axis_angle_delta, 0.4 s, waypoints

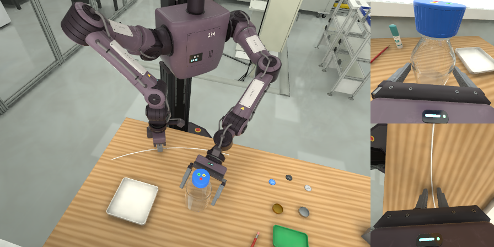R 344 -317 19, 0 0 -100, 94 -35 0, 22. L 613 -296 60, 47 -77 -42, -85 -52 -1, 110. Camera 870 -522 787, -57 35 -74, 49 87 4

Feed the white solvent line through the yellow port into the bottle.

right position: 0.0 0.1 -0.2; rotation: 0.19 -0.97 0.13 0.1
left position: 0.2 -0.4 -0.2; rotation: -0.12 -0.27 0.96 0.1
